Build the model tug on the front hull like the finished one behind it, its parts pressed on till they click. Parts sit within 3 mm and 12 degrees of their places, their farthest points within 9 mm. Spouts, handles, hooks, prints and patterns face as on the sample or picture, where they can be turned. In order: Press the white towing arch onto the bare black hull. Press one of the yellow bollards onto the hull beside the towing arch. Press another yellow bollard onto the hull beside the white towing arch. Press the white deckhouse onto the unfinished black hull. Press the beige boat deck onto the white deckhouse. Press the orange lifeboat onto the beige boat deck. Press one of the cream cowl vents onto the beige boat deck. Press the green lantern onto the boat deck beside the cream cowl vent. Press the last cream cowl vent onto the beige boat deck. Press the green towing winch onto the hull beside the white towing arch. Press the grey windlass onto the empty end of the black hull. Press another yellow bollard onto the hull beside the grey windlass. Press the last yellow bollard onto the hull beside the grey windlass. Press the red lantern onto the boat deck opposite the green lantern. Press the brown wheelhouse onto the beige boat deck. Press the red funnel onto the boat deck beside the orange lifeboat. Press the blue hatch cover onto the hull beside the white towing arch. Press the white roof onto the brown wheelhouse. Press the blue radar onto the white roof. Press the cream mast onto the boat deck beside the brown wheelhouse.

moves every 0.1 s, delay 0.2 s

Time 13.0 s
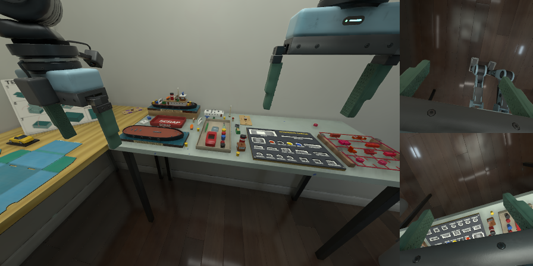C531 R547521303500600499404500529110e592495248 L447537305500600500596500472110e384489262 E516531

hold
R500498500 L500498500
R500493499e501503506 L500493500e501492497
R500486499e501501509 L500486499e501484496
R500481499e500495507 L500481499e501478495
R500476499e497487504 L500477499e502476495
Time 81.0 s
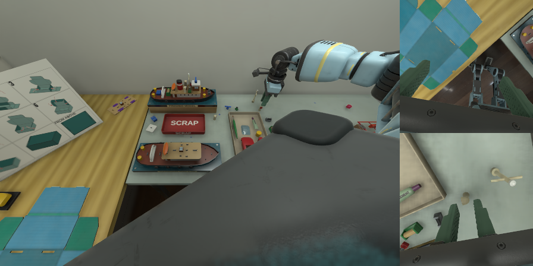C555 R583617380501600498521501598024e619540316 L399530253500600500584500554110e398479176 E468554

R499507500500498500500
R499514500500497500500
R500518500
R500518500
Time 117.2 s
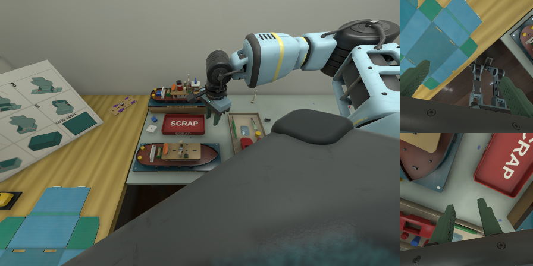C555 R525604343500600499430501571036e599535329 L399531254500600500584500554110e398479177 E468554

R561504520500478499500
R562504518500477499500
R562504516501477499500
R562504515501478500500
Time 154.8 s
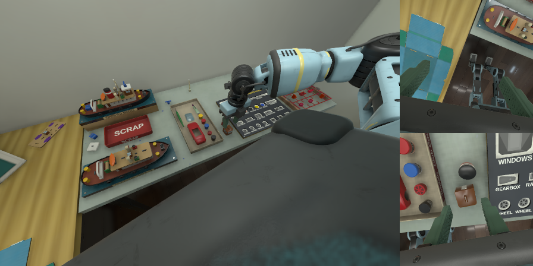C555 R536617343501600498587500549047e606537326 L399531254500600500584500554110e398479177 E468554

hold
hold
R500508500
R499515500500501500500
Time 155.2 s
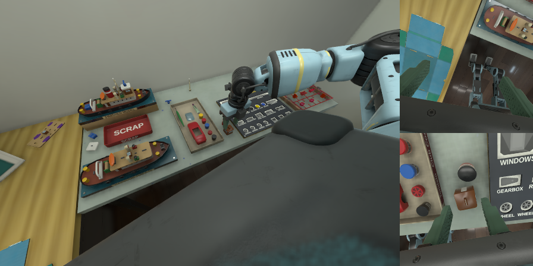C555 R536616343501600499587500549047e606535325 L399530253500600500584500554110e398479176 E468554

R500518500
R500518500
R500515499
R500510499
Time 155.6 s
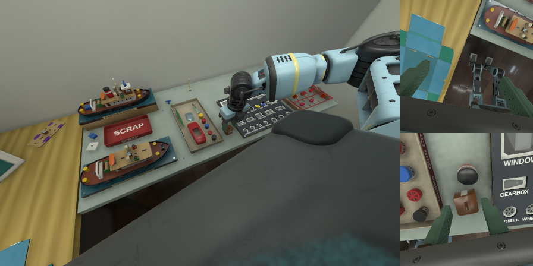C555 R536623343501600499588500548047e604537327 L399530253500600500584500554110e398479176 E468554

R500505500
hold
hold
R500500500500500500495
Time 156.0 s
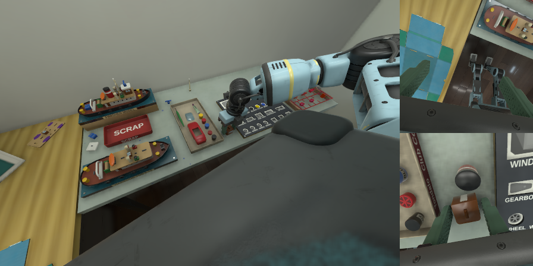C555 R536626343501600499588500548047e604538327 L399530253500600500584500554110e398479176 E468554

hold
R500500500500500500495
hold
R500500500500500500495
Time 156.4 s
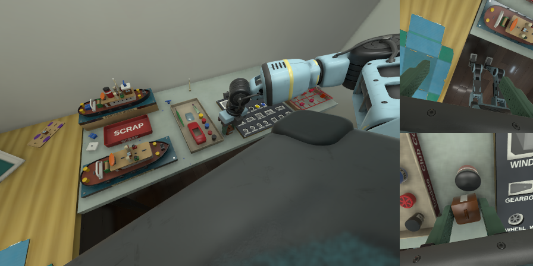C555 R536626343501600499588500548037e603538327 L399530253500600500584500554110e398479176 E468554

hold
R500500500500500500495
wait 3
R500492500
R499482500
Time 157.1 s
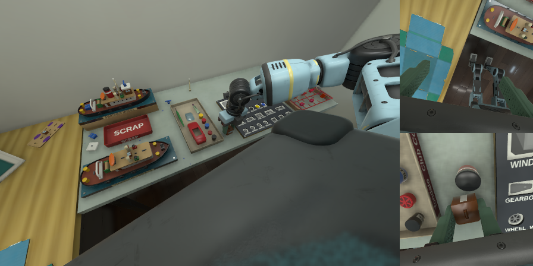C555 R536626343501600499588500548034e603538327 L399530253500600500584500554110e398479176 E468554

R493469497500497500500
R483461493500493500500e493485503
R466468487500485499500e474483513
R452480482500477499500e457485520
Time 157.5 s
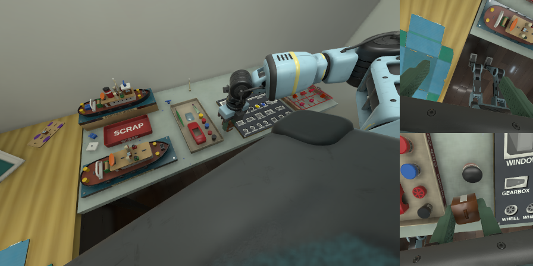C555 R532614342500600499585500552034e603534327 L399530253500600500584500554110e398479176 E468554

R445488479500472500500e449488520
R444489478500471501500e447489516
R444489478500471501500 Le500499500
R444490478499470500500e442492509
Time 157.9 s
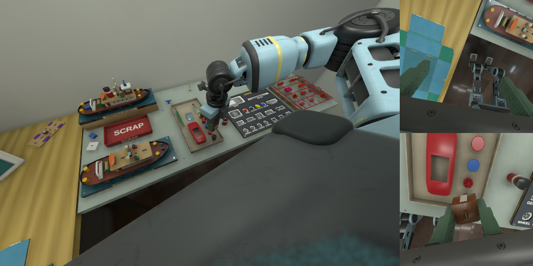C555 R510608334501600499559500581034e583529335 L399531254500600500584500554110e398479177 E468554

R444490478499469500500
R442486479500470501500
R444492477500470500500
R443489479500470501500
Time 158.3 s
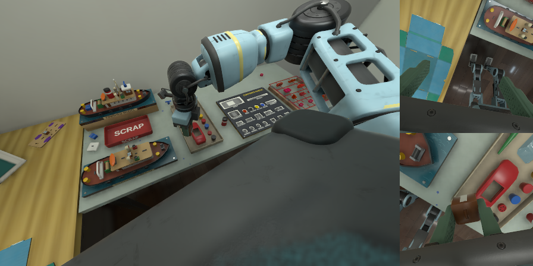C555 R482603323502600499511501599034e557527338 L399531254500600500584500554110e398479177 E468554

R444489479500470501500e445497488
R445491479500471501500
R450500481500478501500
R459510484500486501500
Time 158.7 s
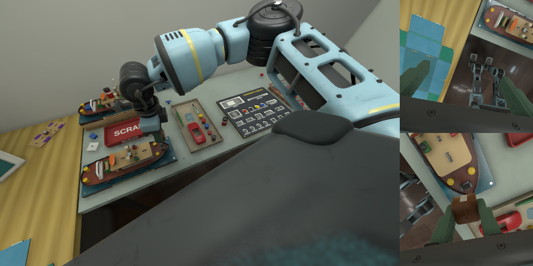C555 R458598314501600499468501595034e533525333 L399530253500600500584500554110e398479177 E468554

R477519491500493500500
R493521498
R501514501
R501505501
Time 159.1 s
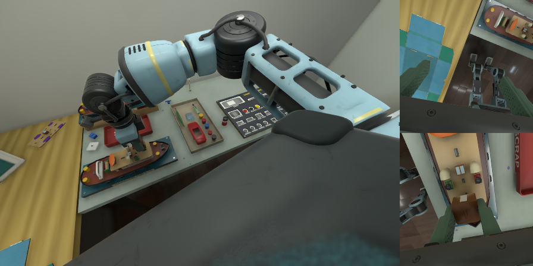C555 R449604310502600499459502591034e521531328 L399530253500600500584500554110e398479177 E468554

hold
R500500500
R500501500
R500506501
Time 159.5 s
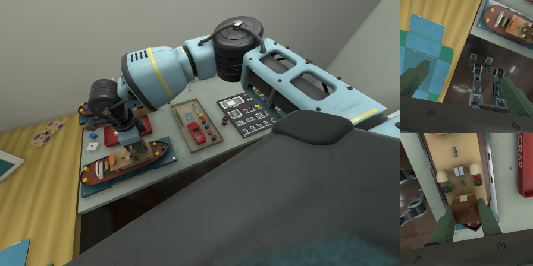C555 R449606310501600499460501591034e521532328 L399530253500600500584500554110e398479177 E468554

R500510501501500501500
R500511500
R500508500
R500507500
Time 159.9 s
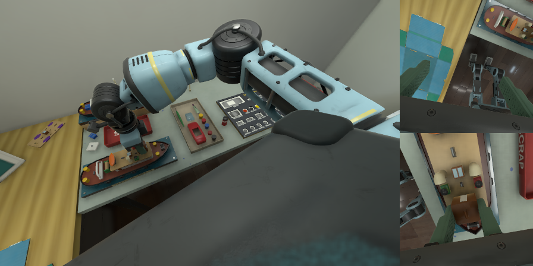C555 R449609310500600500460500591034e521533328 L399530253500600500584500554110e398479176 E468554

R500507500
R500509500
R500511500
hold
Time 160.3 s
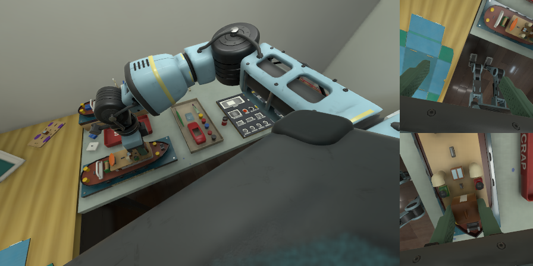C555 R449611311500600500460500591034e521534329 L399530253500600500584500554110e398479177 E468554

R500512500
hold
hold
R500514500
R500516500
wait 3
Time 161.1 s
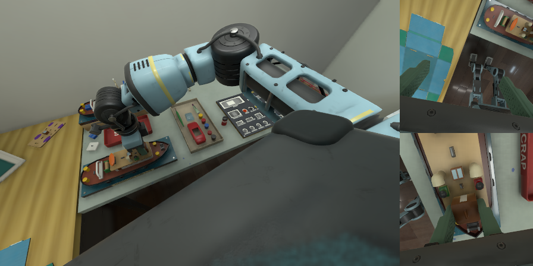C555 R449611311500600500460500591034e520535329 L399530253500600500584500554110e397479177 E468554

R500519500
R500521500
R500521500
hold
hold
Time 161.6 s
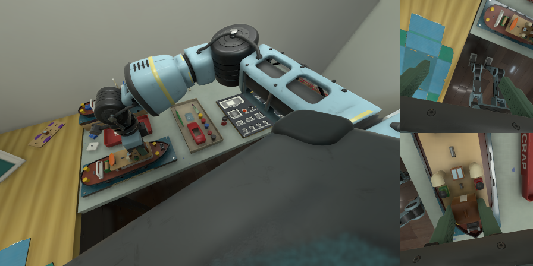C554 R449611311501600500460501591034e520535329 L399530253500600500584500554110e397479177 E468554

R500510500
R500501500
R500499500
R500499500500500500510
R500499500500500500508
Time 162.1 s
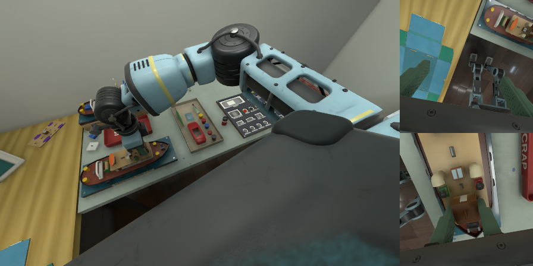C555 R450610310501600500460501591034e521534328 L399530253500600500584500554110e398479176 E468554

hold
hold
R500499500
R500491500
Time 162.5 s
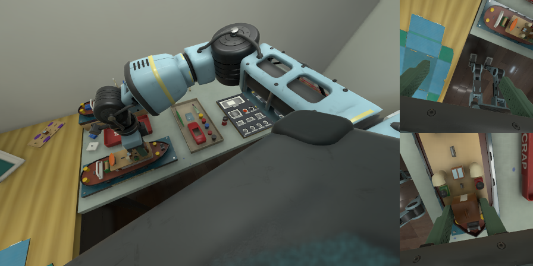C555 R449610310501600500460501591042e521534328 L399530253500600500584500554110e398479176 E468554

R502480501
R511470506500501500500e515479505
R522467512500502500495
R537479520500504500500
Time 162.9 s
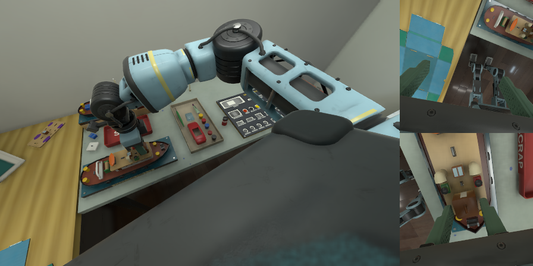C555 R450604311501600500460501592042e524529329 L399530253500600500584500554110e398479176 E468554

R549495526500505500500
R553504529499506500495
R554505530499506500500e555499511
R554505529500506499500
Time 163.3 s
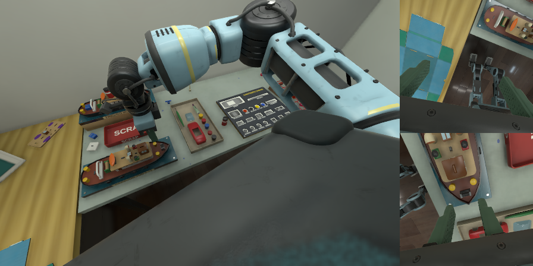C555 R470597322500600500467500594032e544526336 L399530253500600500584500554110e398479176 E468554

R553504528500507499500
R553505528500507499500
R554505530500507500500
R553504529500506500500e551505492
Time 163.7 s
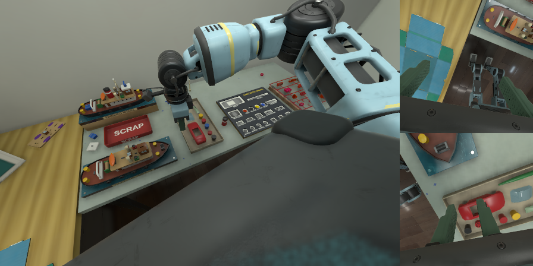C555 R494599334501600499476501597032e569527338 L399530253500600500584500554110e398479177 E468554

R553504529500506499500e548504489
R553504529500507499500e547505486
R553506528500506499500e544507484
R546514525500505500500
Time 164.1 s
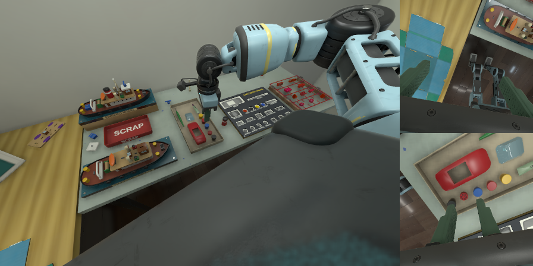C555 R517601347501600499486501599032e591529333 L399530253500600500584500554110e398479176 E468554

R537524520
R521527512500501499500
R506522504
R500513500
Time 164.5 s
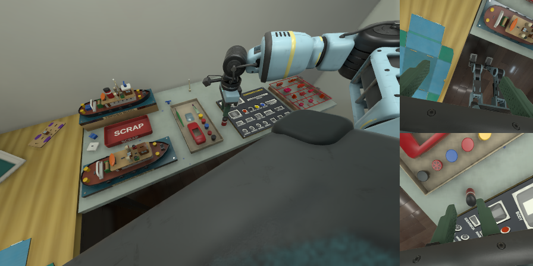C555 R532609355500600499491501600032e601534328 L399531254500600500584500554110e398479177 E468554

hold
hold
R500509500500497500500
R499519500500494500500
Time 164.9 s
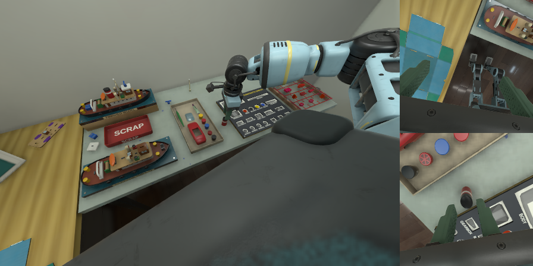C555 R533613355501600499491501600032e601535329 L399531254500600500584500554110e398479177 E468554

R499525500
R500524501
R500520500
R500512500e497501502
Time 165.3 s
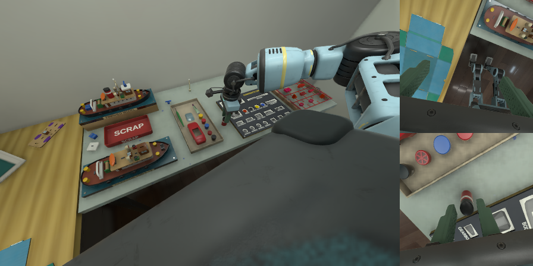C555 R533621355501600499485501599032e599539330 L399531254500600500584500554110e398479177 E468554

R500506500
hold
hold
R500500500500500500495
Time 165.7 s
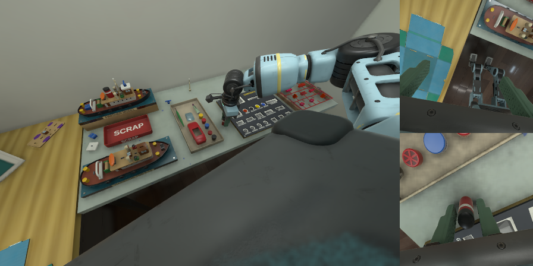C555 R533625355501600499486501599032e598538330 L399530253500600500584500554110e398479176 E468554

hold
hold
hold
hold
R500500500500500500495
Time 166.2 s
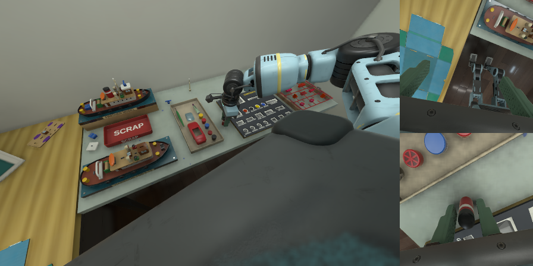C555 R533625355501600499486501599029e598538330 L399530253500600500584500554110e398479176 E468554

R500500500500500500495
R500500500500500500495
R500500500500500500495
hold
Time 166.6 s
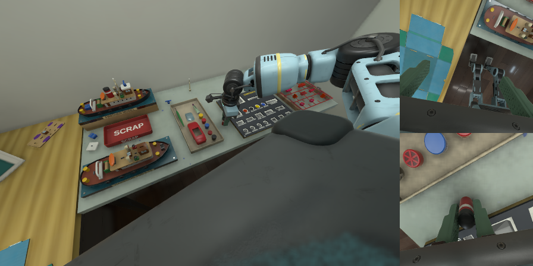C555 R533625355501600499486501599021e598538330 L399530253500600500584500554110e398479176 E468554

R500500500500500500495
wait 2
R500491500
R499481499
R494469493
R488463484500502500500
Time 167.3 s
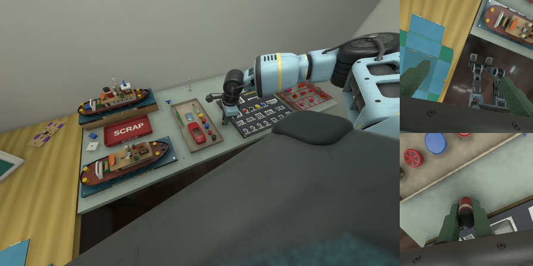C555 R533622355501600499486501599020e599537329 L399530253500600500584500554110e398479176 E468554

R478468471500505500500e494486502
R469479460499506500500e484487507
R465485456499507500500e476489510
R465487454500508500500
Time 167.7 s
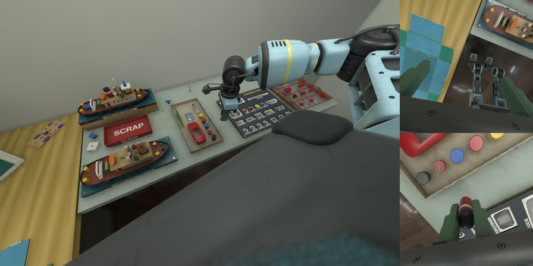C555 R523609344501600499491501600020e596533331 L399530254500600500584500554110e398479177 E468554

R465485455500508500500
R465486454499507500500
R465486455499507500500e458487509
R466486455500507500500e452486506
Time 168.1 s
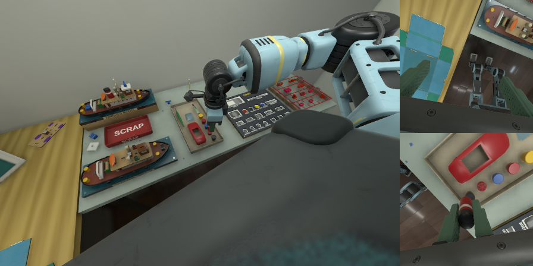C555 R510603326501600499502501600020e582529336 L399531254500600500584500554110e398479177 E468554

R467486456500507500500e451486503
R469487460500506500500e455489501
R476491469499504501500e464491498
R484494479e476494498
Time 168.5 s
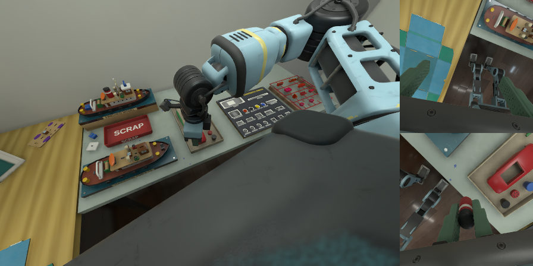C555 R495597307501600500512500599020e561523337 L399530253500600500584500554110e398479177 E468554

R492496491
R498499498500500500500
hold
hold
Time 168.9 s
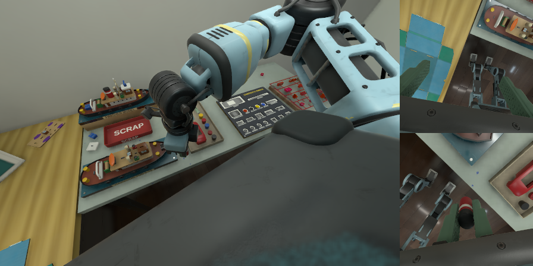C555 R489594299501600499514501599020e555521336 L399530253500600500584500554110e398479176 E468554

B500500501
B503499508
B508497520
B514494534
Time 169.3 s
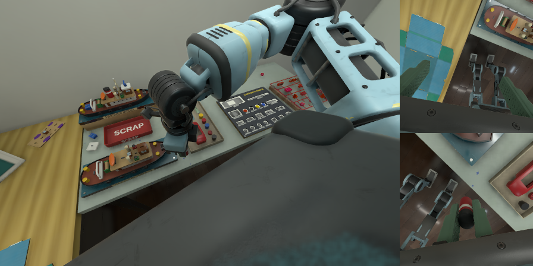C555 R489594300501600499514500599020e556521336 L399530253500600500584500554110e398479177 E468554

B520492546
B524491557
B527491566
B529490572
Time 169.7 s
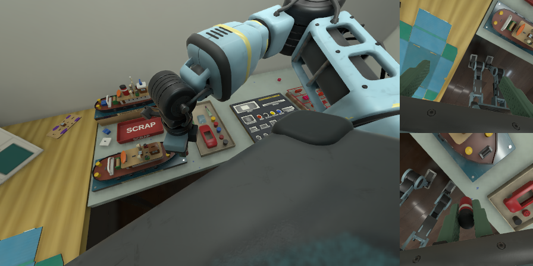C555 R489594300501600499514501599020e554521336 L399530253500600500584500554110e398479176 E468554

B531490573
B531490573
B529490569
B526491563
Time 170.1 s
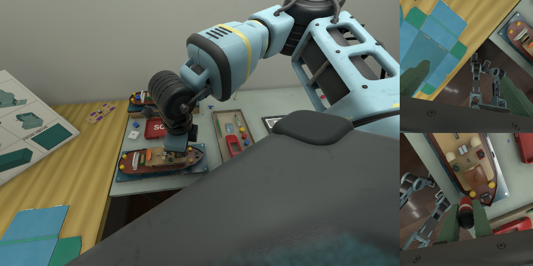C555 R489594299501600499514501599020e554521336 L399530253500600500584500554110e398479176 E468554

B522492554
B517494544
B512496530
B506498515
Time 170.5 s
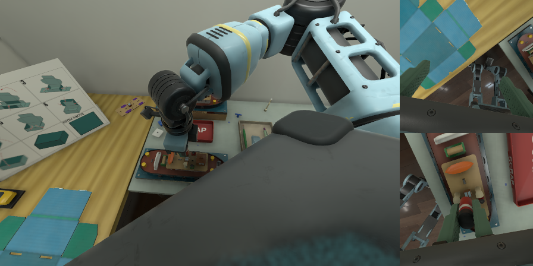C555 R490594299501600499514501599020e555521336 L399530253500600500584500554110e398479176 E468554

hold
hold
hold
hold
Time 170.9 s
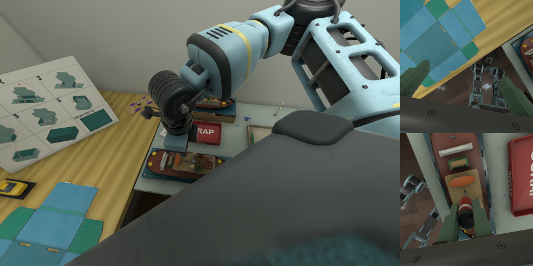C555 R489594300501600499514501599020e554521337 L399530253500600500584500554110e398479177 E468554

hold
R500511500
R501521499
R501523499
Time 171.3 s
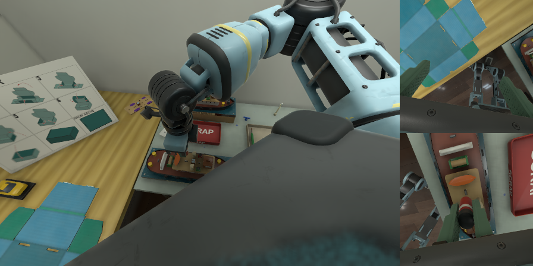C555 R490598299501600499514501599020e554522337 L399530253500600500584500554110e398479177 E468554

R500520499
R500512500
hold
hold
